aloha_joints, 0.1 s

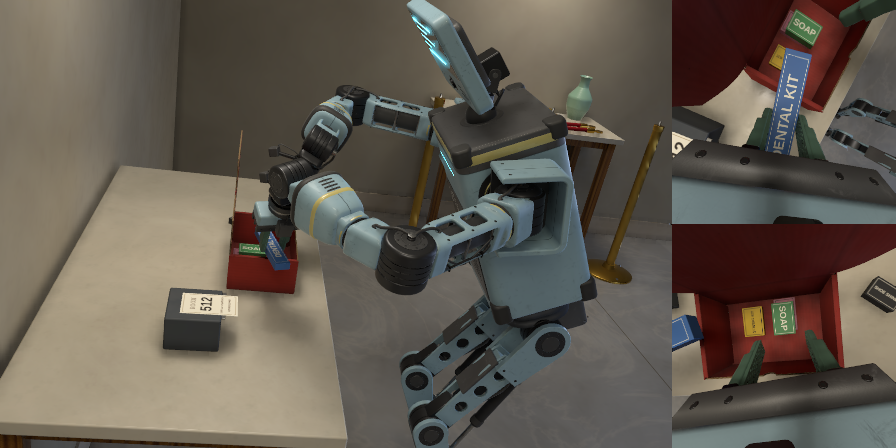R joints 119 22 -96 101 -112 76 73, 554 -38 938, 41 8 -91, 17 -98 -1, 57. L joints 106 44 -75 97 -88 78 -20, 554 165 950, 10 -37 -92, -94 -33 3, 33. Torso joints 409. Base. Camera 558 1504 1627, -9 -91 -41, -99 3 15
[1.846, 0.766, -1.309, 1.689, -1.532, 1.355, -0.341, 0.30, 2.085, 0.383, -1.676, 1.770, -1.950, 1.332, 1.279, 0.52, 0.409, 0.000, 0.000, 0.000]

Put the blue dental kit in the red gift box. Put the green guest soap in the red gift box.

[1.865, 0.641, -1.334, 1.634, -1.551, 1.359, -0.308, 0.26, 2.099, 0.452, -1.645, 1.789, -1.875, 1.284, 1.071, 0.52, 0.408, 0.000, 0.000, 0.000]
